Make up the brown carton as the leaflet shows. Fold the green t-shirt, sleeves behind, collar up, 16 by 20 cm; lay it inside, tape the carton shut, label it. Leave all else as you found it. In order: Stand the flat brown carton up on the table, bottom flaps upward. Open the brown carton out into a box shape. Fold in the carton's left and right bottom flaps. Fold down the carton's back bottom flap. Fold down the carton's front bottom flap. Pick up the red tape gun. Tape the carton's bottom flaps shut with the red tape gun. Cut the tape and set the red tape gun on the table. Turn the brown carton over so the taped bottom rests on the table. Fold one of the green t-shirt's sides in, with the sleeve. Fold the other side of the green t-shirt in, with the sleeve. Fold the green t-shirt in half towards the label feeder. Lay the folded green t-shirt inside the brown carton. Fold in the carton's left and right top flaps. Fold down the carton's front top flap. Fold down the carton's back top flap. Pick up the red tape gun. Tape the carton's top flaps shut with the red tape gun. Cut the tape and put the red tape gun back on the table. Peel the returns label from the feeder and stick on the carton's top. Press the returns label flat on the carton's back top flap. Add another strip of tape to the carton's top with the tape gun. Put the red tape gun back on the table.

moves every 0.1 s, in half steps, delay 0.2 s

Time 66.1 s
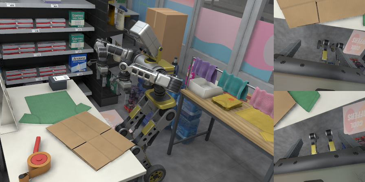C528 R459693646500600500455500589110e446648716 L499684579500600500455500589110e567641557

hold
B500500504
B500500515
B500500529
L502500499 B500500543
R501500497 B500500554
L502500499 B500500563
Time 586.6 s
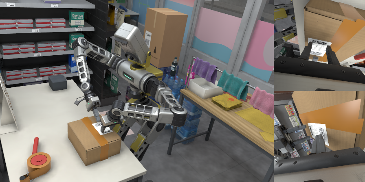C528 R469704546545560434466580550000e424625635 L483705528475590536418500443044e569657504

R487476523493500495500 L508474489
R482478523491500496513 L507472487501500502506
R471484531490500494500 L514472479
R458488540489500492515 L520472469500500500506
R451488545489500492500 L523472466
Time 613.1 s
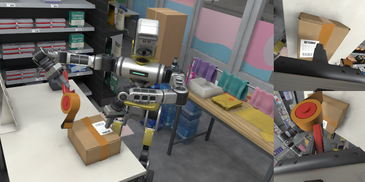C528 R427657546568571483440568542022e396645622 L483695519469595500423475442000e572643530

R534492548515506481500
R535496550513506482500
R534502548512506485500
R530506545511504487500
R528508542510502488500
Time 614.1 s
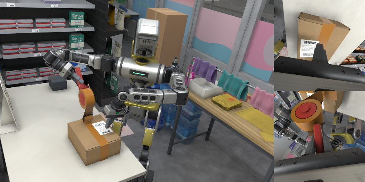C528 R442659568580559492458567561022e397647642 L483695519469595499423475442000e572643530

hold
R500500500 L500514500
R500504500 L502530499
R499508498 L502536499
R499506498 L501534497
R500506500 L501534497500502500500
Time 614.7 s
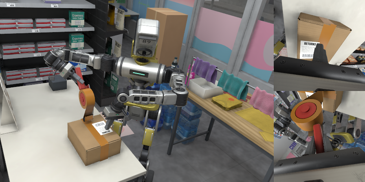C528 R442660568580559492457567561022e397648642 L484699519469595500423475442000e572646529

R500506500 L502534499
R500506500 L500524500
R500504500 L500514500
R500504500 L500510500
R500506500 L500510500
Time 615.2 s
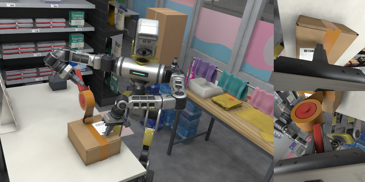C528 R442663568580559492457567561022e397648643 L484707518469595500422475442000e572650529

R500506500 L500508500
R500504500 L500506500
R500502500 L500506500
R500502500 L500508500
R500504500 L500508500
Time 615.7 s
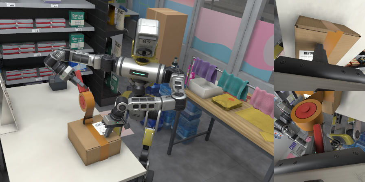C528 R442665568580559492457567561022e397648643 L484709518469595500422475442000e572651529

R500504500
R500504500 L500508500500500500500
R500506500
hold
hold
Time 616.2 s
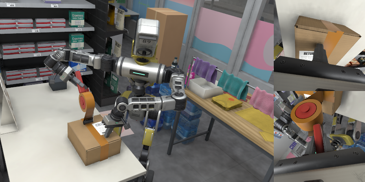C528 R442665568581558491458568560022e397648644 L484710518469595499422474442000e572651529

hold
R498502501
R496504505 L500510500
R494504505
R495504507 L500512500
R492504511503500501500
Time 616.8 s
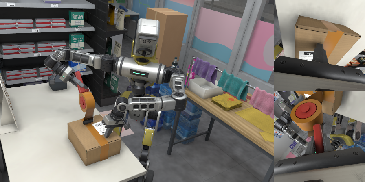C528 R441666569581557490459569560022e397648645 L484710518469595499422474442000e572651529

R489504514
R487504518503500501500
R487504518e503506514
R487504518503500501500e502506513
R488504515502500499500e503504514
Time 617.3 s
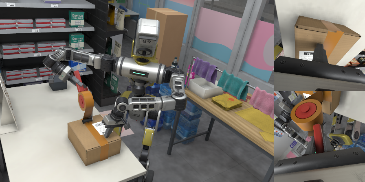C528 R439666572582556490459570559022e399648649 L484710518469595499422474442000e572651529

R488506515e503500514
R487504518501500502500e505500513
R487504518501500502500e505500513
R488504515e502502513
R489504513503500501500e503502510
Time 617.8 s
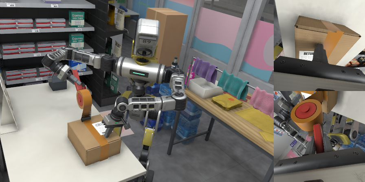C528 R436667577582555489460571558022e400649654 L484710518469595499422474442000e572651529

R489504513502500499500e505502509
R493502508
hold
hold
hold
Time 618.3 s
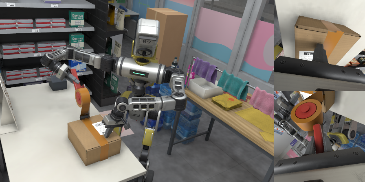C528 R433667581583554488461572557022e401649657 L484710518469595499422474442000e572651529

R495504507500500500500
R489504514
R487504518499500498500
R486504516497500499500
R485508519495500498500
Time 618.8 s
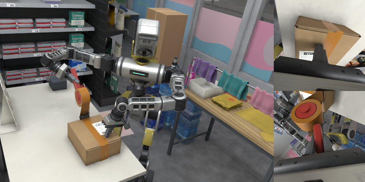C528 R432668583583554488461573556022e402649659 L484710518469595499422474442000e572651529

R485508519490500494500
R484508522488500490500
R486510521489500492500
R488514515490500494500
R489516513490500494500
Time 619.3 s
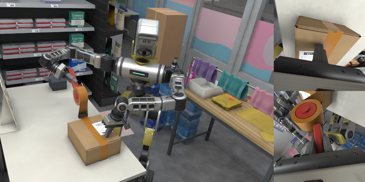C528 R428670589586549485465578552022e405650665 L484710518469595499422474442000e572651529

R490518512489500492500
R490518512489500492500
R492518511489500492500
R492518511489500492500
R491522509490500494500
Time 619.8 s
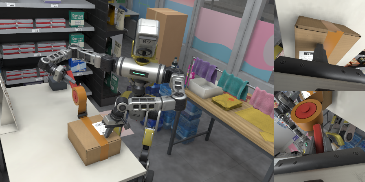C528 R425675592588543481469584545022e407650668 L484710518469595499422474442000e572651529

R493524508490500494500
R494526505489500492500e505512504
R496524505489500492500
R498518501491500496500
R503510496494500496500
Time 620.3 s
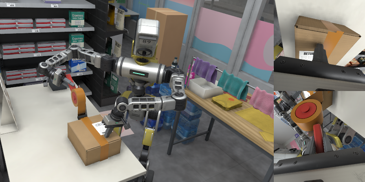C528 R423682595591536477474589538022e408652670 L484710518469595499422474442000e572651529

R504506494
R504506494496500497500
R504506494495500496500
R504504494493500495500
R503502492
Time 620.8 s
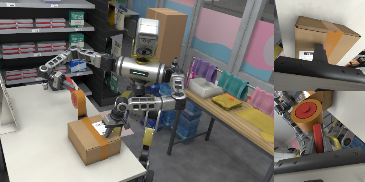C528 R424686595591534476475590536022e408652669 L484710518469595499422474442000e572651529

hold
hold
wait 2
R504500495
R504506495
R504508494
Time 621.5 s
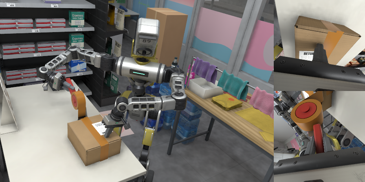C528 R424687594591534477475590536022e408652669 L484710518469595499422474442000e572651529

R504508494
R504508494
R504508494
R504508494
R504508495
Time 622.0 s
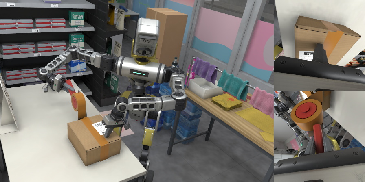C528 R423690594591534477475590536022e407652668 L484710518469595499422474442000e572651529

R504508495
R504508494
R504508494
R504508494
R504508495
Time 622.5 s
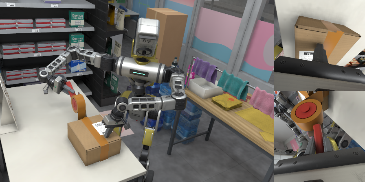C528 R423693594591534476475590536022e406652667 L484710518469595499422474442000e572651529

R504508495
hold
hold
hold
R501494497495500496500
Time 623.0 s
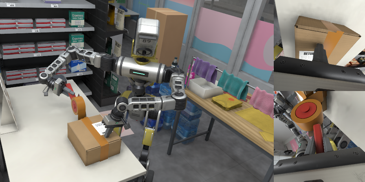C528 R424696594591534476475590535022e406652666 L484710518469595499422474442000e572651529

R500492500496500497500
R499492503499500498500
R497492504502500499500
R498484501506500504500
R500476500510500506500
R502472499513500507500
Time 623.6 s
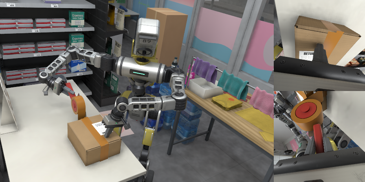C528 R423695595591536477474589537022e407651667 L484710518469595499423474442000e572651529

R501472497513500507500
R500472496513500507500
R502472495511500508500
R504474494511500508500
R504474494513500507500
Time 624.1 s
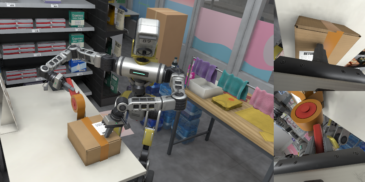C528 R423687594587547483466580549022e407650668 L484710518469595499423474442000e572651529

R503476492513500507500
R501476493513500507500
R501484497
hold
hold
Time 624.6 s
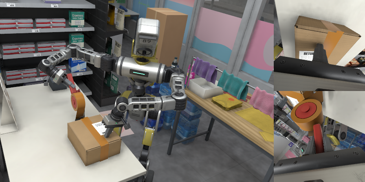C528 R424681593582557490459570559022e406648666 L484710518469595499423474442000e572651529

hold
hold
R501488493507500505500
R503476487517500511500e486504478
R503472485520500512500
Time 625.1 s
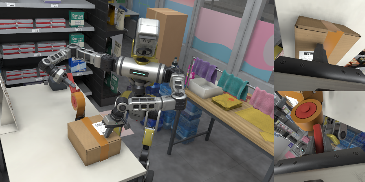C528 R424680593581558491458567561022e405648665 L484710518469595499422474442000e572651529

R502472486517500511500
R500478487514502509500
R497484486513504507500
R496484484512506505500
R494484485510506506500
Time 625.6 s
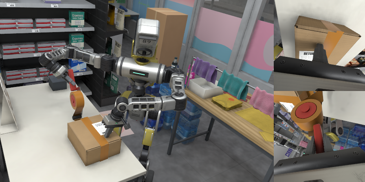C528 R425674589573568501452550572022e401648657 L484710518469595499422474442000e572651529

R488490486505506502500
R482498487502508499500
R478500489499508498500
R477498487497508499500
R477498482497512499500
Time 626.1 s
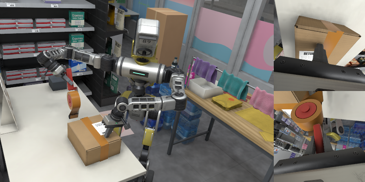C528 R421672586571570501455544578022e400648654 L484710518469595499422474442000e572651529

R476498476500514500500
R476498474500512500500
R478500475499512498500
R486500485
hold
